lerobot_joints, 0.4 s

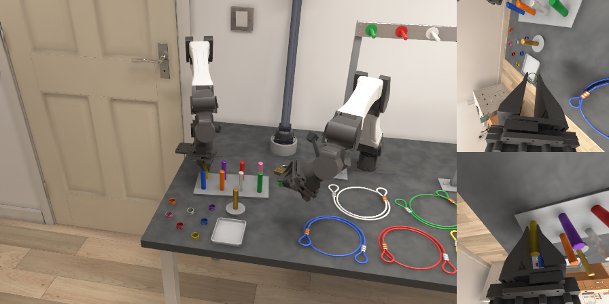R joints 17 -14 134 51 92 15, 245 -239 42, 17 1 -99, -4 100 0, 16. L joints 20 34 67 61 46 32, 424 21 152, -4 -73 -68, -10 68 -72, 19. Camera 1351 49 797, -84 -16 -52, -19 98 0
{"right_j1.pos": 17.0, "right_j2.pos": -14.2, "right_j3.pos": 134.2, "right_j4.pos": 50.7, "right_j5.pos": 92.4, "right_j6.pos": 14.8, "right_grip.pos": 21, "left_j1.pos": 20.3, "left_j2.pos": 33.9, "left_j3.pos": 67.5, "left_j4.pos": 61.1, "left_j5.pos": 45.8, "left_j6.pos": 32.1, "left_grip.pos": 26}

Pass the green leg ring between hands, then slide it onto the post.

{"right_j1.pos": 17.3, "right_j2.pos": -14.2, "right_j3.pos": 134.2, "right_j4.pos": 50.7, "right_j5.pos": 92.8, "right_j6.pos": 15.8, "right_grip.pos": 7, "left_j1.pos": 20.3, "left_j2.pos": 33.8, "left_j3.pos": 68.4, "left_j4.pos": 65.3, "left_j5.pos": 49.7, "left_j6.pos": 40.1, "left_grip.pos": 20}
